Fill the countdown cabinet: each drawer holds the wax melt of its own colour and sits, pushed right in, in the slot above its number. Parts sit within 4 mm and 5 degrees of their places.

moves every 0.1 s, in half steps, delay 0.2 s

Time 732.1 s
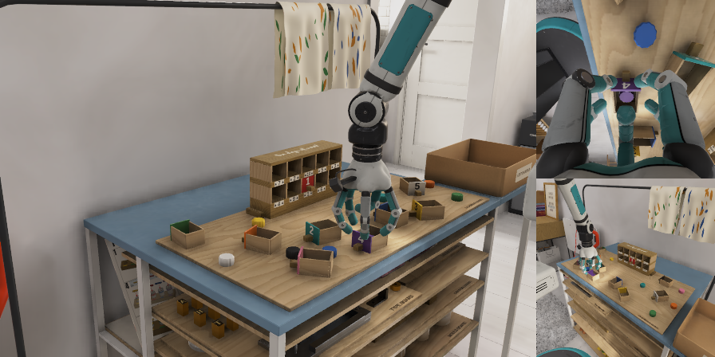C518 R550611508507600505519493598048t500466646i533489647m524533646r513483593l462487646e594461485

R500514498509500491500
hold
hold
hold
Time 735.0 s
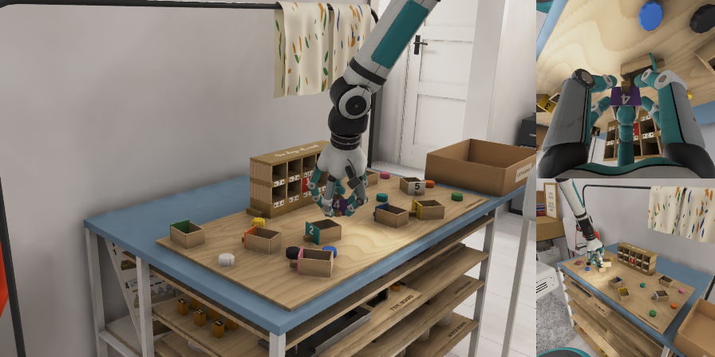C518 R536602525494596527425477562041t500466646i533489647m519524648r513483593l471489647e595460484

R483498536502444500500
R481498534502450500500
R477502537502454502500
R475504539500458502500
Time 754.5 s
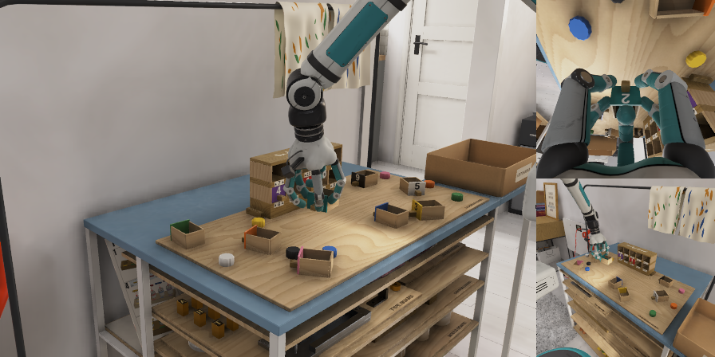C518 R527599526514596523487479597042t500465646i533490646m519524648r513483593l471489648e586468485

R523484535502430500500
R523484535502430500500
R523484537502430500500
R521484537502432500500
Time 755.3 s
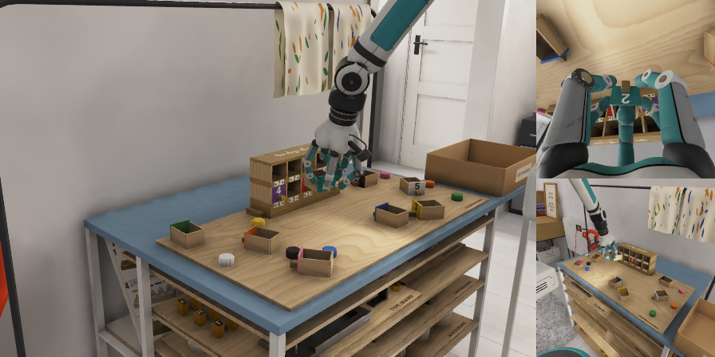C518 R535593541486596526411476538042t500465646i533490646m519524648r513483593l471489648e601458489

R501488538500454502500
R493492537500466502500
R483496534502482500500
R485498524502492500500
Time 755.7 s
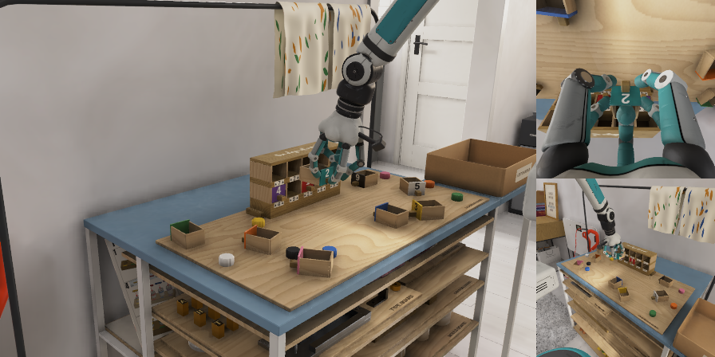C518 R535591548477595519403476506042t500465646i533490646m519524648r513483593l471489648e605457493

hold
hold
R502496498500500500500
hold
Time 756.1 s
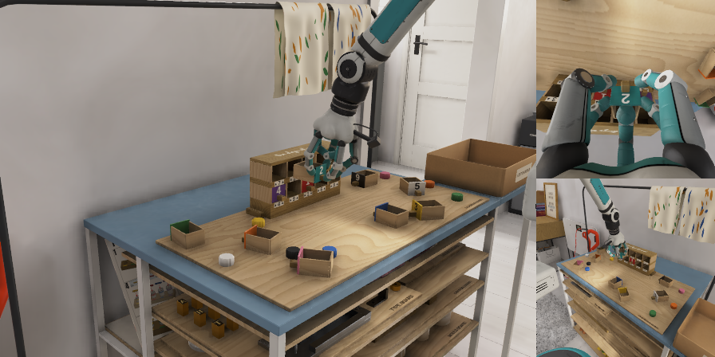C518 R533591552476595519403476500042t500465646i533490646m519524648r513483593l471489648e604459496

R500498502
R493498507500500498500
R488498511
R488498511
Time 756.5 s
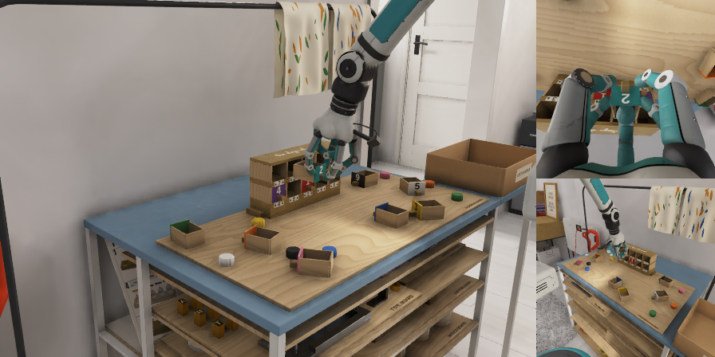C518 R532591553476595518403476500042t500465646i533490646m519524648r513483593l471489648e603459496

R495496509500500500500
R501498508
R503498508
R499498506500502500500
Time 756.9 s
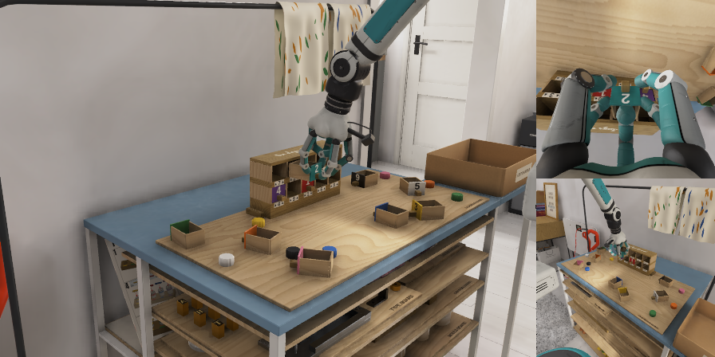C518 R530591555477596518403477500042t500465646i533490646m519524648r513483593l471489648e602460497

R495498505500506500500
R490498503502512500500
R486498502502514502500
R483500506502514502500
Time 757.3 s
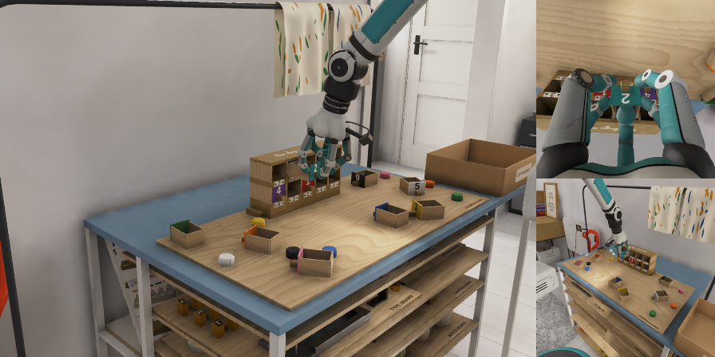C518 R529591556478596519403477503042t500465646i533490646m520524648r513483593l471490648e601461498

R482500512502512502500
R482502514503508504500
R482500516505504505500
R486500514505502505500
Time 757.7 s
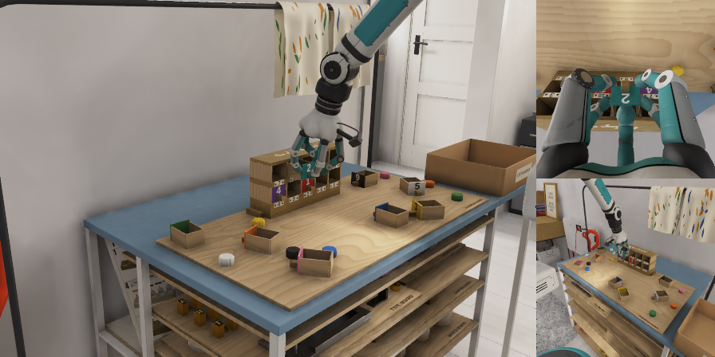C518 R525591558479595522404476512042t500465646i533490646m519524648r513483593l471489648e599463498

R490500511505500505500
R495498505
R500498502
hold
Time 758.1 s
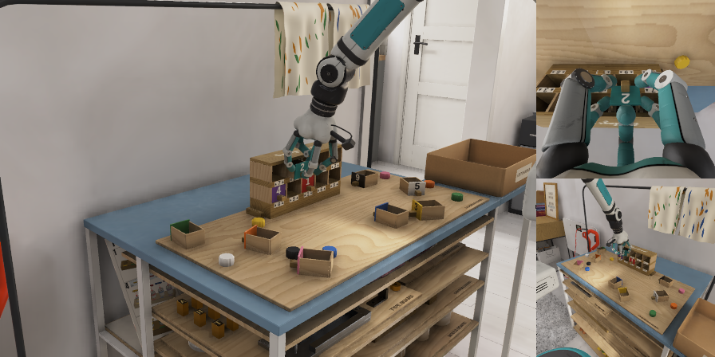C518 R521592561476593526405472512042t500465646i533490646m519524648r513483593l471489648e597465499

hold
Rm506508500l490497500
Rl491497499
Rm505507499l491497499
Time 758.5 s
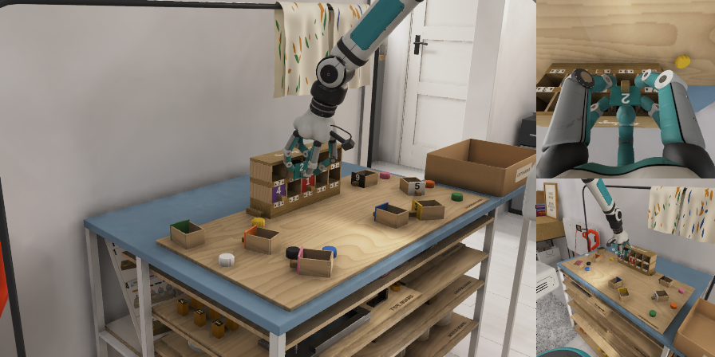C518 R521592561476593526405472512042t500465646i533490646m520525648r513483593l470489648e597465499

Rm504506499l493498499
Rm501503500l497500500
Rm500501500l499501500
Rm499500500l501501500
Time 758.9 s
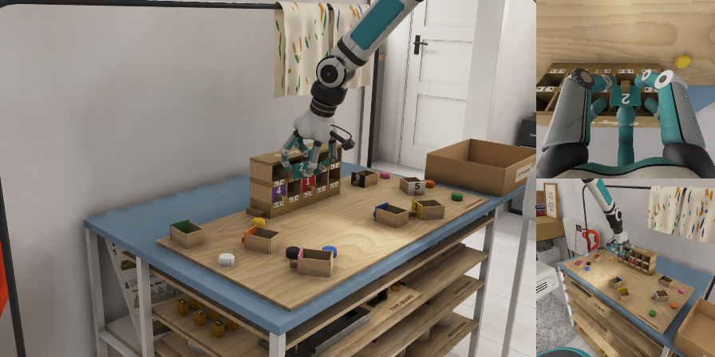C518 R521592561476593526405472512049t500465646i533490646m525532647r513483593l461486647e597465499

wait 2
R511500491496506497500
R523502481490514497500
R534506474485522494500
R544512476481526491500
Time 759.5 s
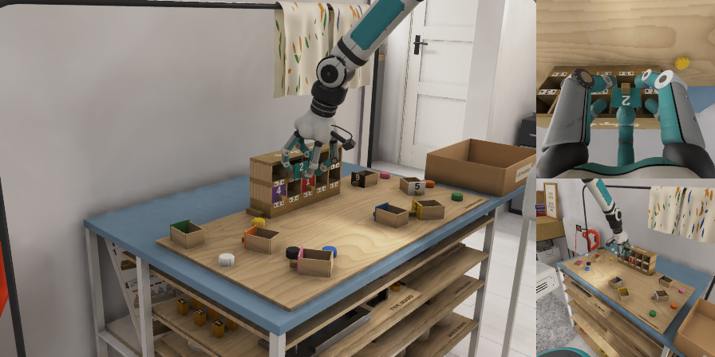C518 R523592559478595524405474518049t500465646i533490646m525533647r513483593l461487647e597464499

R548514488481528491500
R548514502481528493500
R539512507482524496500
R527508506488516496500
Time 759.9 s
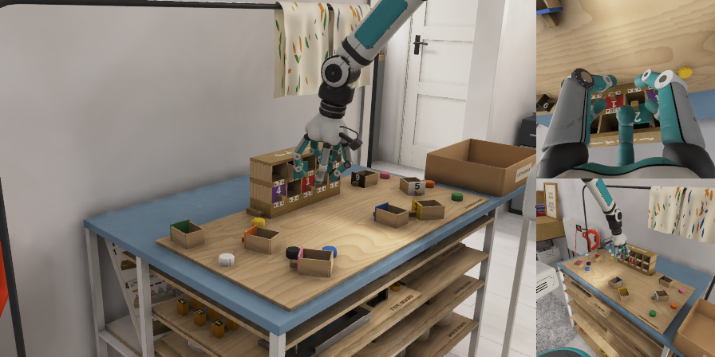C518 R532595556487598516409482537049t500465646i533490646m525533647r513483593l461487647e598464499

R511502506494508499500
R499500508
R495498507
R495498507
